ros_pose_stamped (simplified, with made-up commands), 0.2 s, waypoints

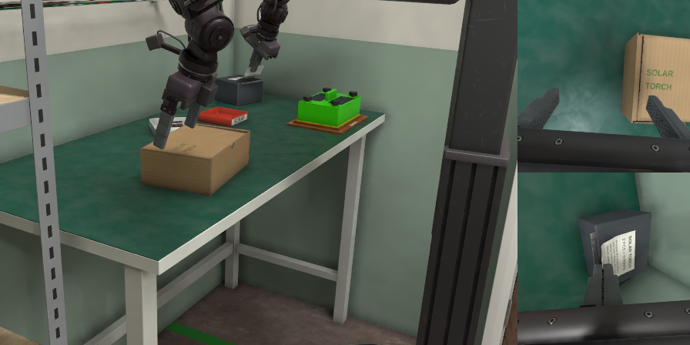R 593 -619 125, 40 -28 -88, 81 -34 47, 0. L 417 224 147, 34 -7 -94, 0 -100 8, 110. Base. Camera -104 1196 458, 32 -89 -33, -93 -36 4
right_pose: {position: {x: 0.5928, y: -0.6186, z: 0.1250}, orientation: {x: 0.813, y: 0.526, z: 0.094, w: 0.231}}
right_gripper: {position: 0.0002}
left_pose: {position: {x: 0.4173, y: 0.2240, z: 0.1466}, orientation: {x: 0.984, y: 0.008, z: 0.174, w: 0.038}}
left_gripper: {position: 0.1100}
base: {forward: 0.0000, left: 0.0000, turn_left: 0.000}

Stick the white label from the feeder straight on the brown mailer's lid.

right_pose: {position: {x: 0.5960, y: -0.6172, z: 0.1489}, orientation: {x: 0.813, y: 0.527, z: 0.093, w: 0.229}}
right_gripper: {position: 0.0000}
left_pose: {position: {x: 0.4171, y: 0.2242, z: 0.1466}, orientation: {x: 0.984, y: 0.008, z: 0.173, w: 0.039}}
base: {forward: -0.0001, left: 0.0001, turn_left: 0.000}
